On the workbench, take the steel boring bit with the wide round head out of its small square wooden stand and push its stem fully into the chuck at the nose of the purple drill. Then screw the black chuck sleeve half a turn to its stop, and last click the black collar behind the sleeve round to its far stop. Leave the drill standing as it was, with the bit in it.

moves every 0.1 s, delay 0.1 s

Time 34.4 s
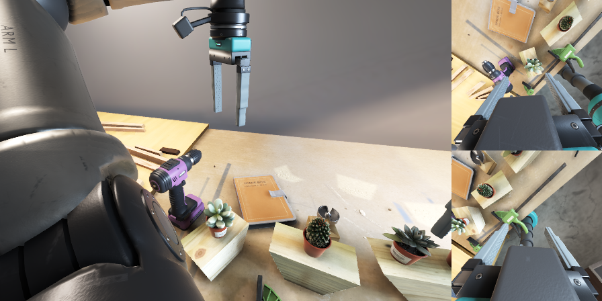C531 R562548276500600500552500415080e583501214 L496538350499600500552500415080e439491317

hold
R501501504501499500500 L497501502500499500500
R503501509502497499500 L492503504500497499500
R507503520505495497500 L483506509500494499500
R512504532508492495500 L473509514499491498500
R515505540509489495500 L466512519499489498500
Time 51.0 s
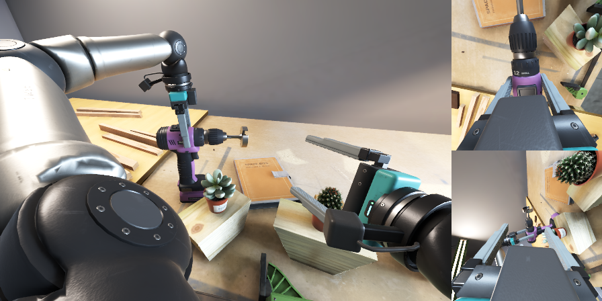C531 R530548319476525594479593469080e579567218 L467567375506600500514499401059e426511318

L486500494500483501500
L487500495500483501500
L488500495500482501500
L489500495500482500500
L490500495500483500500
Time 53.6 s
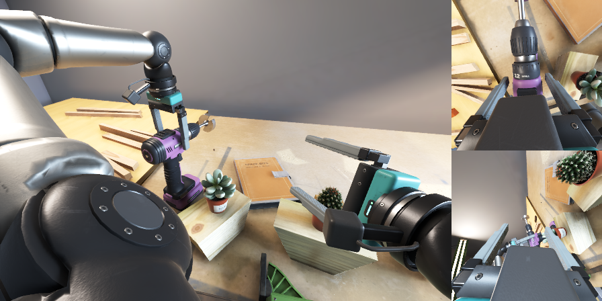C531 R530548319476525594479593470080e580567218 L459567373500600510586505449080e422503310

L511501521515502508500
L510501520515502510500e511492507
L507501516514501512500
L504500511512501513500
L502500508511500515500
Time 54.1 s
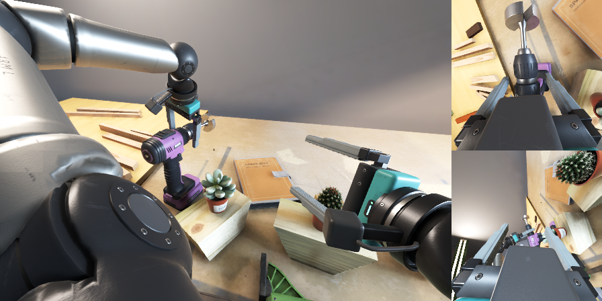C531 R530548319476525594479593470080e580567218 L464567383480590538579538452080e428499314

L500499507510500516500
L501499506510500516500
L501499506510500515500
L501499506509500515485
L501498506509500516500
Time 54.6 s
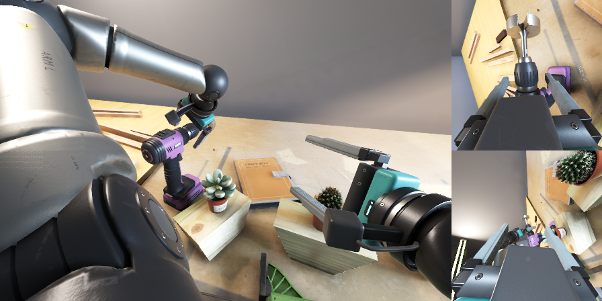C531 R530547319476525594479593470080e580567218 L464566386458574553565565461080e435499320

L501498505508500514500
L501499503506500510500
L500499502504500506500
hold
hold
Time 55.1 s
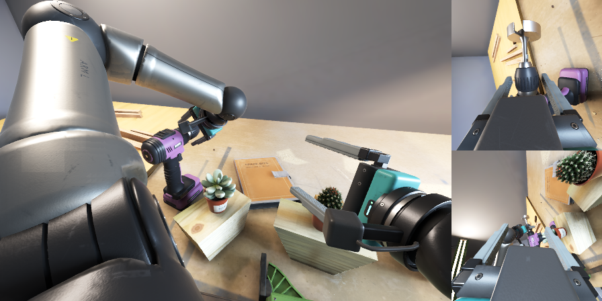C531 R530547319476525594479593470080e580567218 L465566388445557560551581470065e443502327

hold
L500499501500500501460
L501499501500500501460
L501500501500501500460
L500500500500501500460
L500499500500500500460
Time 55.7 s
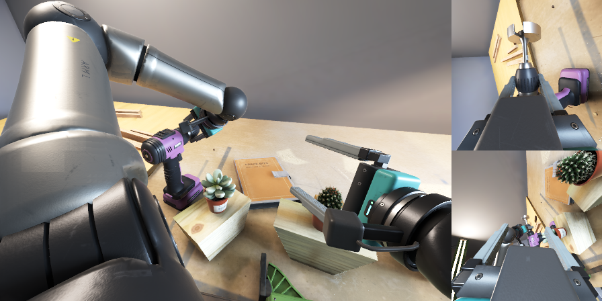C531 R530548319476525594479593469080e580567218 L465566389445557561550581469045e443502327

L499499500500499500490
L499499500500500499490
L500499500498500497490
L500500499496500493500
L501501499493500489500
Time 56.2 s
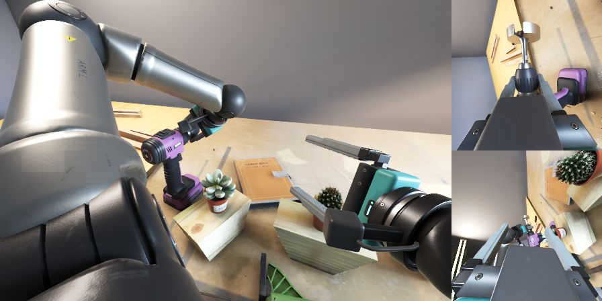C531 R530548319476525594479593469080e580567218 L465566389448562559555577467045e441502326

L502501499491500486500
L502501499491500484500
L502501499491500484500
L502501499491500484500
L502501499491500484500
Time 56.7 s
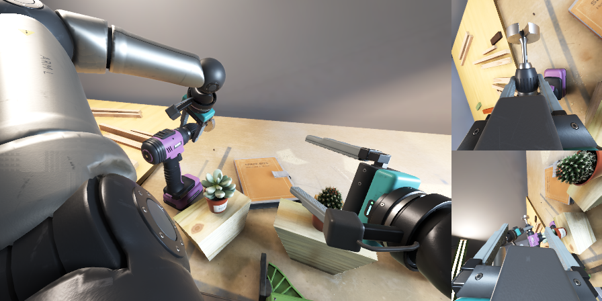C531 R530548319476525594479593470080e580567218 L466567388470584545574550455044e433501320

L502501499491500484500
L503500499491499485500
L503500499491499485500
L503500499491500484500
L503500499491500484500
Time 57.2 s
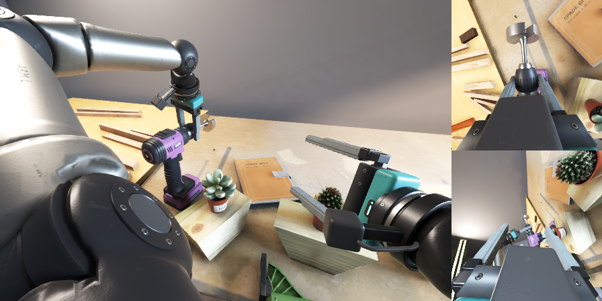C531 R530548319476525594479593469080e580567218 L467567387495595530584520449044e429504317

L502500499491499484500
L502500499491499484500
L502500499490499485500
L502500499490499485500
L502500499490499485500
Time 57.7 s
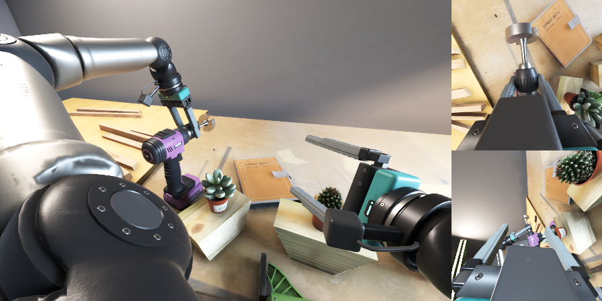C531 R530548319476525594479593470080e580567218 L469567386529595509583480449044e426512319

L502500499491499485500
L502500499491499485500
L502500499490499484500
L502499499490499485500
L502500499492499488500
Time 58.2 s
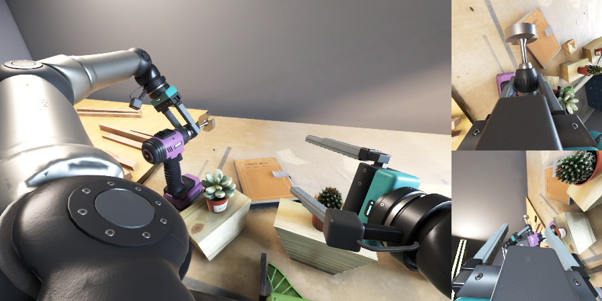C531 R530548319476525594479593469080e580567218 L470567386557582493572446456044e428520323

L502500499495499492500
L501500499497499496500
hold
hold
L501501500500500501528
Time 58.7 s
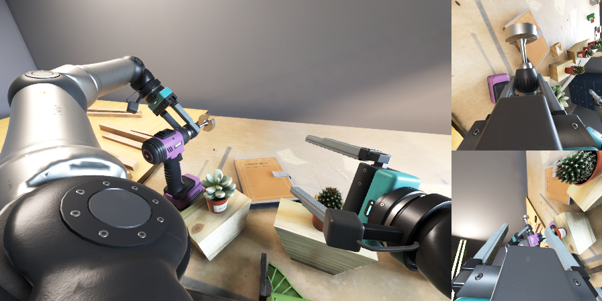C531 R530548319476525594479593469080e580567218 L471567385564576489567438459044e429522324

hold
hold
L499500500
hold
hold
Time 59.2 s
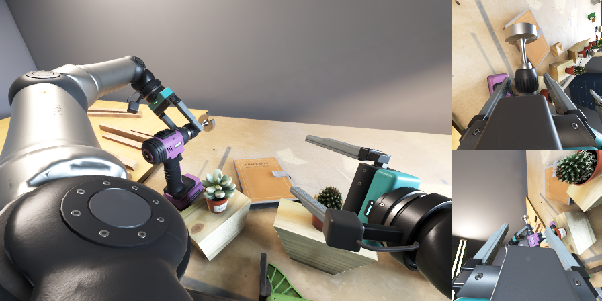C531 R530548319476525594479593470080e580567218 L471567385563577489567439459072e429522325

hold
L500501501502500503500
L499501501504500506500
L499501500506500510500
L499501500508500513500
L498501501509500515500
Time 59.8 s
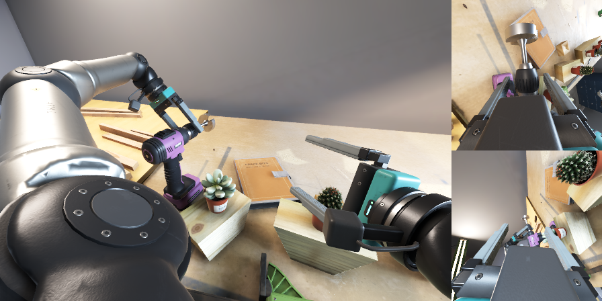C531 R530548319476525594479593470080e580567218 L470567386556583493573447456072e428520323

L497502501509499515500
L498502501509500515500
L498501501509500515500
L498500502509500515500
L498500501509500514500
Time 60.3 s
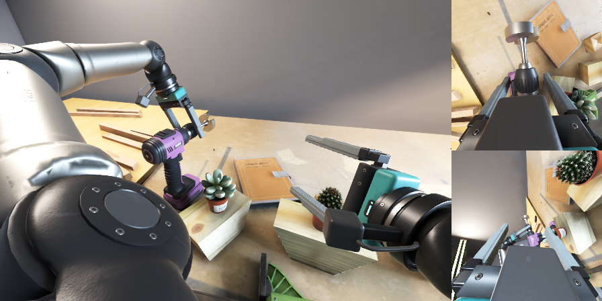C531 R530548319476525594479593470080e580567218 L469568386529595509584479449072e425513319

L497500501509500514500
L497500501509500515500e505485498
L498500501508500515500
L498499501508500515500
L498499501509500515500
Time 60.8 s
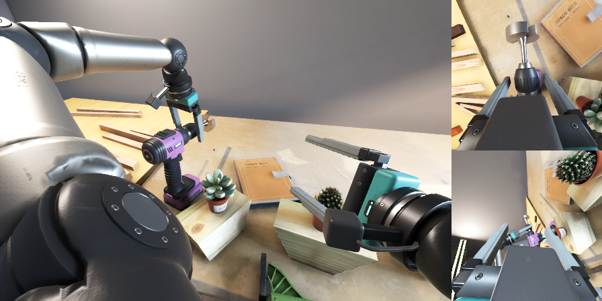C531 R530548319476525594479593470080e580567218 L468568387499596527585516449072e428504317

L498499501509500514500
L498499501509500514500
L497498501509500515500
L498498501509500515500
L498498501508500514500
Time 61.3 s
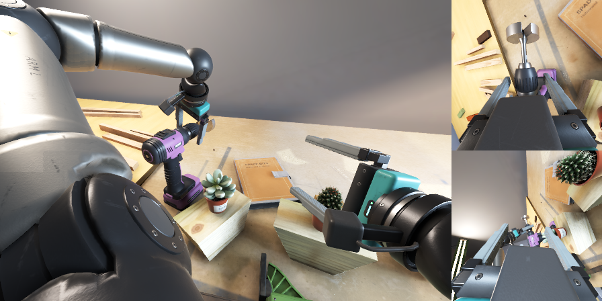C531 R530548319476525594479593470080e580567218 L466567388472586544575548455072e434500320

L499499501506500511500
L499499501505501508500
hold
hold
hold
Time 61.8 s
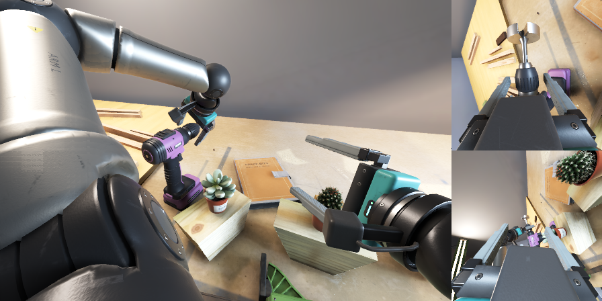C531 R530548319476525594479593470080e580567218 L466566388460576552567563459072e437500322

hold
L500500500500499500460
L500500500500499500460
L500500500500500500460
L499500500500500500460
L499500500500500500460
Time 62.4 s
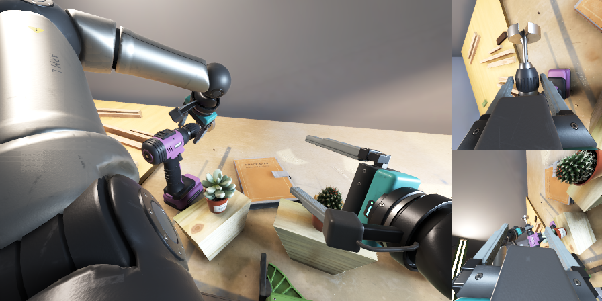C531 R530548319476525594479593469080e580567218 L466566388460576551567563460048e437500322

L499499500500500500460
L499500500499500500490
L500500500498500497490
L501501500496500493490
L501501500493500489500
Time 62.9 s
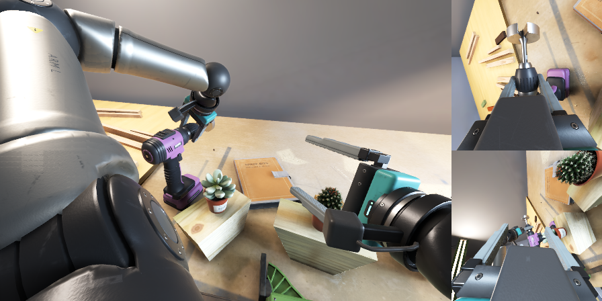C531 R530548319476525594479593470080e579567218 L466566388463578549569559458045e435500321

L502502499491500485500
L502501499491500484500
L502501499491500484500
L502501499491499484500
L502501499491499484500
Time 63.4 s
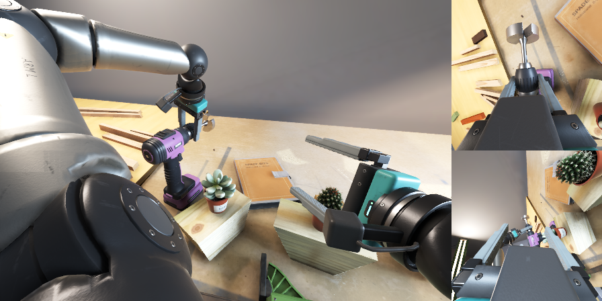C531 R530548319476525594479593469080e580567218 L467567388485592536581532451045e430502318

L502501499491499485500
L502501499491499485500
L503501499491499484500
L502501499491499484500
L502501499491499484500
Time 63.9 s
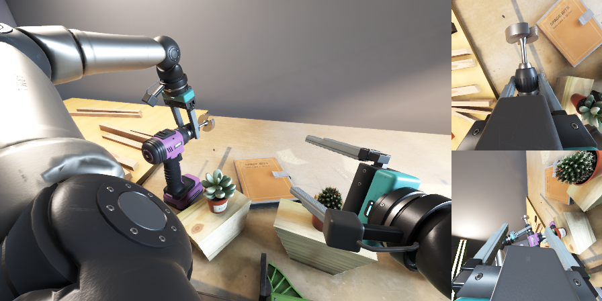C531 R530548319476525594479593470080e580567218 L468567387518597516585493448045e426510318

L503500499491499485500
L503500499490499485500
L503500499490499484500
L503500499490499484500
L503500499490499485500
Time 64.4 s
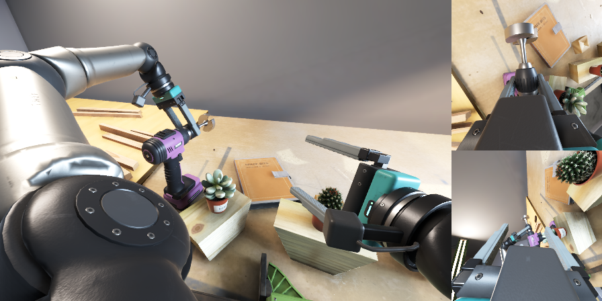C531 R530548319476525594479593469080e580567218 L470567386548588498577457452045e427518322

L503500499490499485500
L503500499490499485500
L503500499490499485500
L503500499491499486500
L503500499492499489500
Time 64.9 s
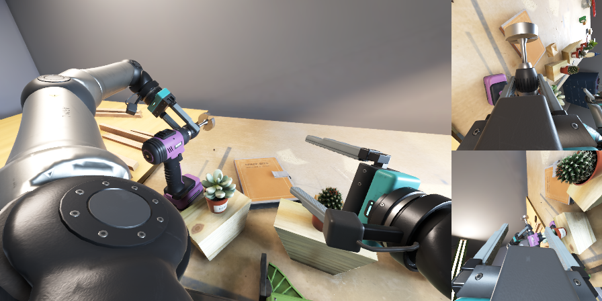C531 R530548319476525594479593469080e580567218 L471566385572567483559428463045e434527328

L502500499494499492500
hold
hold
hold
L501501500499500500528
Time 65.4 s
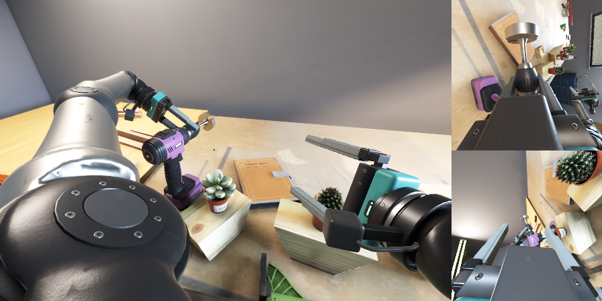C531 R530548319476525594479593469080e580567218 L471566385579558480551420468045e437529331

hold
hold
hold
hold
hold
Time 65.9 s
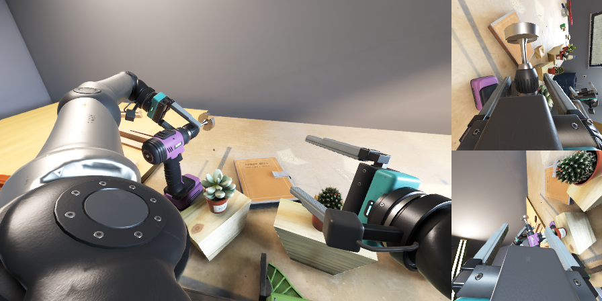C531 R530548319476525594479593470080e580567218 L471566385579558480551420469073e438530331

L499500498499500501500
L497500495499501501500
L494500491499502502500
L492500486499503504500
L491500485499504504500
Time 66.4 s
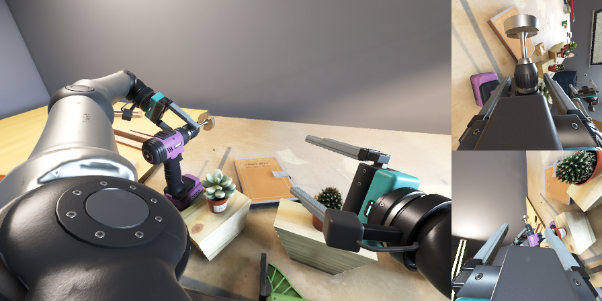C531 R530548319476525594479593469080e580567218 L469566382577560477553421469073e436529330

L493500489499503502500
L496500494499502501500
hold
hold
hold
L500500500
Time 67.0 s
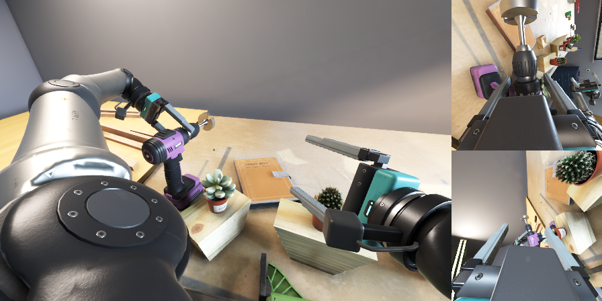C531 R530548319476525594479593470080e580567218 L467566378574562473554422468073e432526327

L500500499500500500460
L500500499500500500460
L499500500500500500460
L500500501500500500460
L500500500500500500460
L501499500500500500490
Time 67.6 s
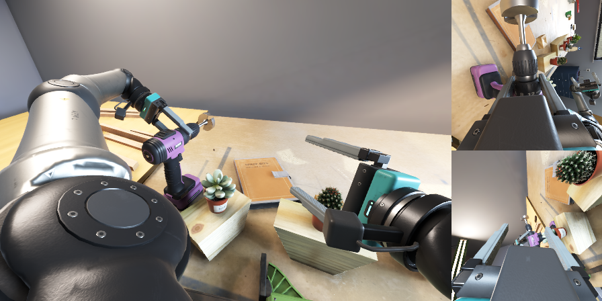C531 R530548319476525594479593470080e580567218 L467566378574562473554422468052e432526327

L500500500500500501490
L500500500502500503490
L500501501504500507500
L499502501507500511500
L499502501509500514500
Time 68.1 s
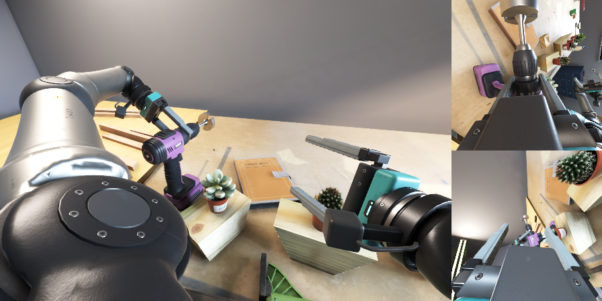C531 R530548319476525594479593470080e580567218 L467566378570567475558426465051e430524326

L498502501510500516500
L498502501510500516500
L498501502509500515500
L498501502509500515500
L498501502509500515500
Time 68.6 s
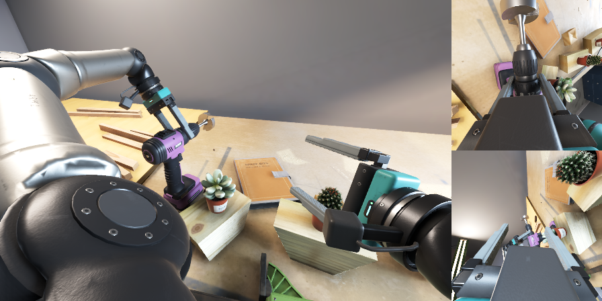C531 R530548319476525594479593470080e580567218 L465567379544589491578457454051e424513318

L497501502509500515500e500481492
L497500502509500515500
L497500502509500515500
L497500502509501515500
L497500501509501516500
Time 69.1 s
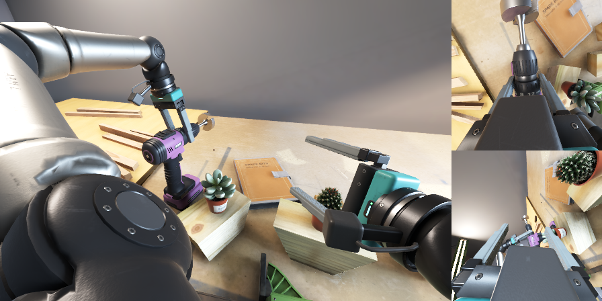C531 R530548319476525594479593470080e579567218 L464568379518598507585488449051e425506315

L497499501509500516500
L497499501509500515500
L497499501509501515500
L497499501509501515500
L498499501507501512500
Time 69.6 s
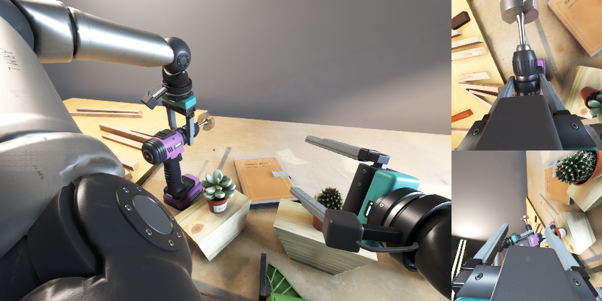C531 R530548319476525594479593470080e579567218 L463568380485595527583527451051e430496314

L498499500505500509500
hold
hold
hold
L500499500500500500521
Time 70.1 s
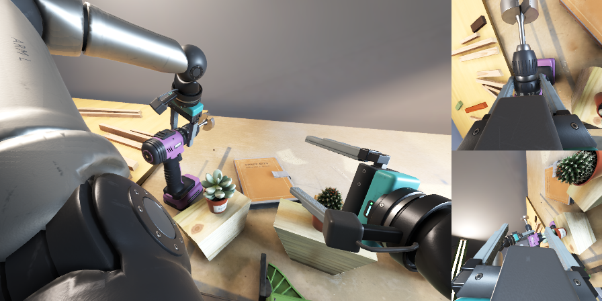C531 R530548319476525594479593469080e579567218 L462567381475591533579539453051e432494314

hold
L500500499
hold
hold
L500500500
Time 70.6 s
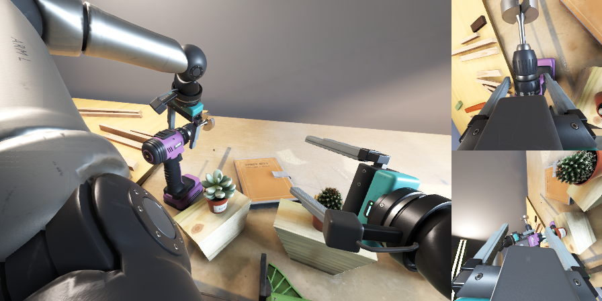C531 R530548319476525594479593470080e580567218 L462567381475591533579539453072e432494314

L500500500499500499500
L500500500497500497500
L501501499495500493500
L502501499494500489500
L502500499493500487500
L502500499492500486500
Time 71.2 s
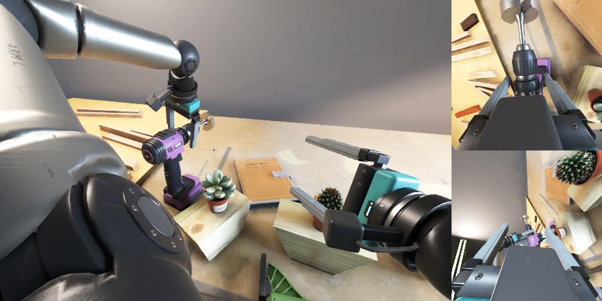C531 R530548319476525594479593469080e580567218 L463567380487596525583524450072e428498313

L502500499491500486500
L502500499492500486500
L502500500493500488500
L501500499495500492500
L501500500497500496500
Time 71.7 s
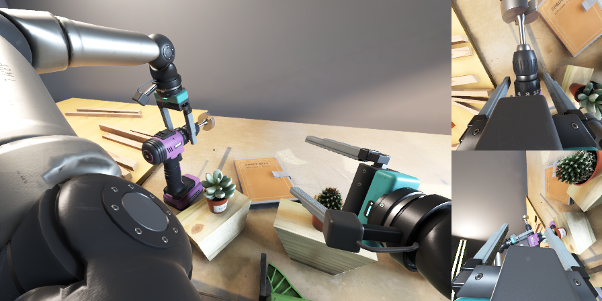C531 R530548319476525594479593469080e580567218 L464567380510599512586497449072e425503314

L500500500499500498500
hold
hold
hold
hold
L500501501500500500460
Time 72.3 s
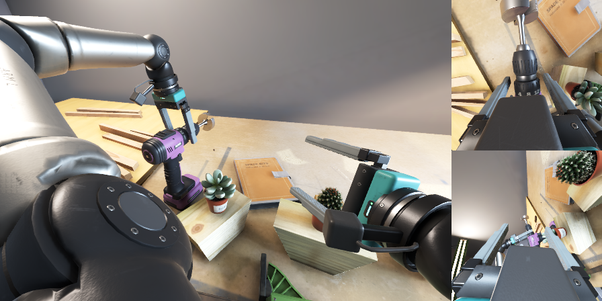C531 R530548319476525594479593470080e580567218 L464568380515599509586492449072e425505314

L500501501500500500460
L500501500500500500460
L500500500500500500460
L500500500500500500460
L500500500500500500490
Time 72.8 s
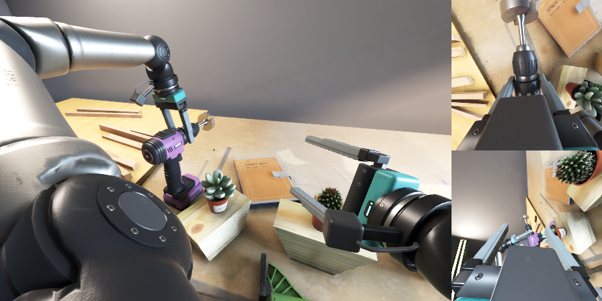C531 R530548319476525594479593470080e580567218 L464568380515599509585492449051e425505314

L499500500500500501490
L499500501502500504490
L498501501504500508500
L498501501507500512500
L497501501509500515500
L497500501509500516500
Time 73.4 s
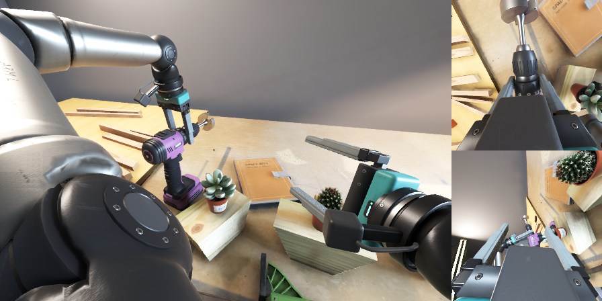C531 R530548319476525594479593470080e579567218 L463568380500598518586509449051e427500314

L497500501509500515500e513484501
L497500501509500516500
L497500501509500516500
L498500501509501516500
L498500500509501516500
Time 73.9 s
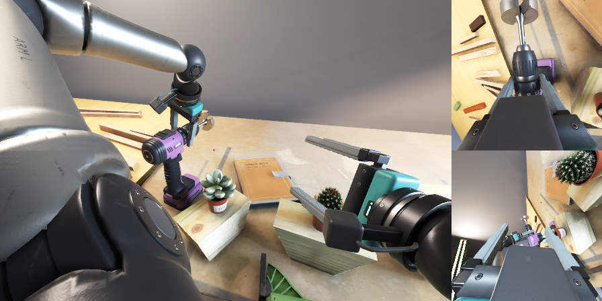C531 R530548319476525594479593470080e579567218 L462567381470589536577544455051e435492315

L497499500508500516500
L497499500508500516500
L497499500509500516500
L497499500509500516500
L497499500508500516500
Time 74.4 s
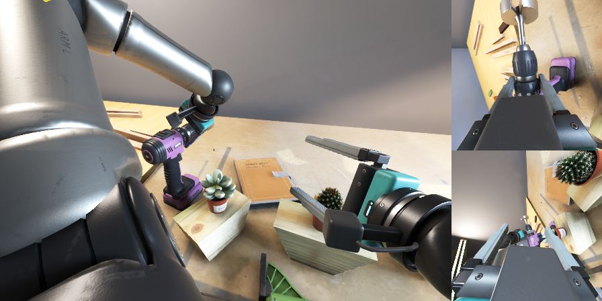C531 R530548319476525594479593469080e579567218 L461566382445567551559574466051e446491321

L497499500508500516500e526503514
L497498499509500517500
L497498499508500516500
L497499499506500513500
L498499499504500509500
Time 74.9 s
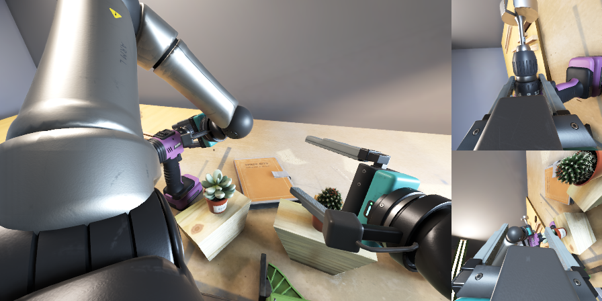C531 R530548319476525594479593469080e579567218 L460565382430538560533592481051e459494329

L497499499503499506500
L496500500502499505500
hold
hold
L497500500500500502500
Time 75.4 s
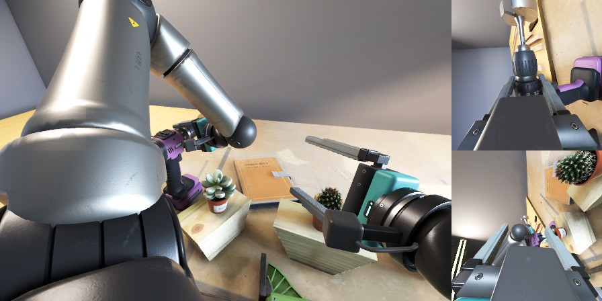C531 R530548319476525594479593470080e579567218 L461565382428534561530594483052e461495330

L497500500500500501529
L498500500
hold
hold
hold
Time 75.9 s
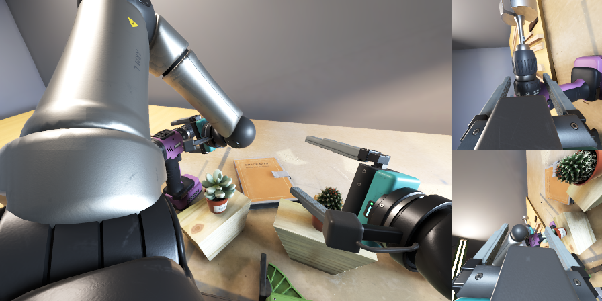C531 R530548319476525594479593469080e579567218 L460565382428533561529594483079e461495330

hold
L501500499
L504498497
L508496493
L515493487
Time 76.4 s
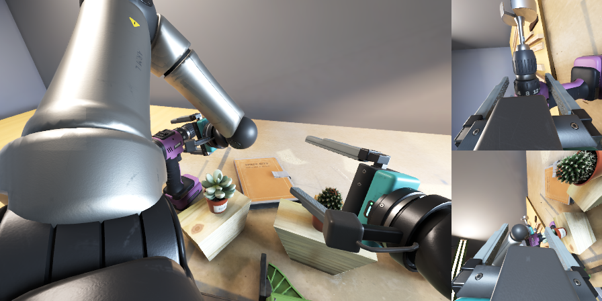C531 R530548319476525594479593469080e580567218 L461564381428533561529594483080e461495330

L521490482
L524485480
L524480480
L521471483e510482489
L518464486
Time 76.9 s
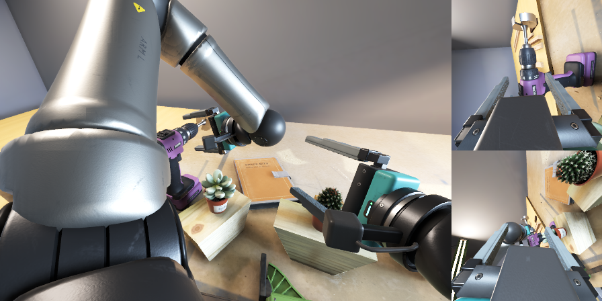C531 R530548319476525594479593469080e580567218 L474554370428533561529594483080e467489327

L515463488
L511467490
L507476494
L505485496
hold
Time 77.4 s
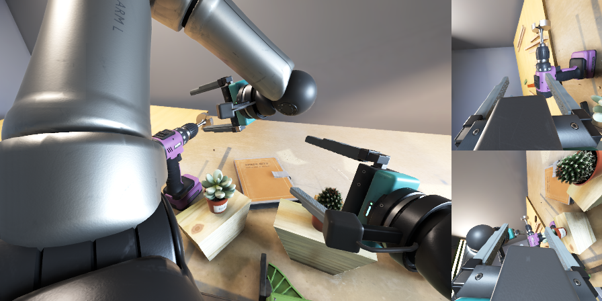C531 R530548319476525594479593470080e580567218 L480539366428533561529594483080e467482321

L501498500
hold
hold
hold
hold
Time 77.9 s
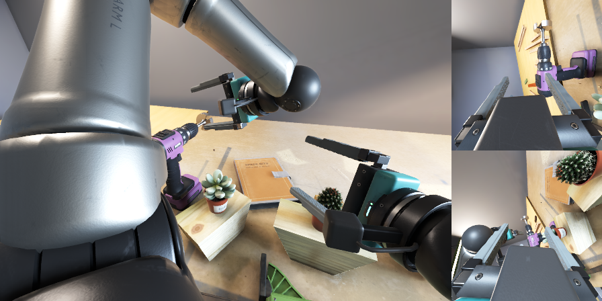C531 R530548319476525594479593470080e580567218 L480538365428533561529594483080e467481320

hold
hold
hold
hold
hold
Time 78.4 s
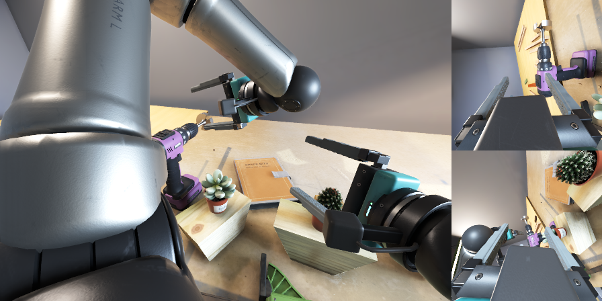C531 R530548319476525594479593469080e580567218 L480538365428533561529594483080e467481320

done
